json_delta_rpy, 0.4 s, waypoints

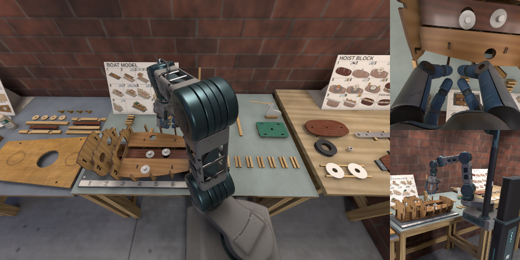R 488 277 124, 9 1 -100, 65 75 7, 21, tips 0 -20 157, 20 0 157, 0 20 157, -20 0 157. Base. Head 0 52. Camera 15 163 666, 62 0 -78, 0 -100 0

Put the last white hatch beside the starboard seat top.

{"arm": {"position": {"x": 125.0, "y": -109.9, "z": -7.9}, "rotation": {"roll": -1.2, "pitch": -2.4, "yaw": 5.3}, "thumb": {"thumb_x": 0.0, "thumb_y": 0.3, "thumb_z": -0.1}, "index": {"index_x": -0.4, "index_y": 0.0, "index_z": 0.2}, "middle": {"middle_x": 0.0, "middle_y": 0.3, "middle_z": 0.2}, "ring": {"ring_x": -0.1, "ring_y": 0.0, "ring_z": 0.0}}}
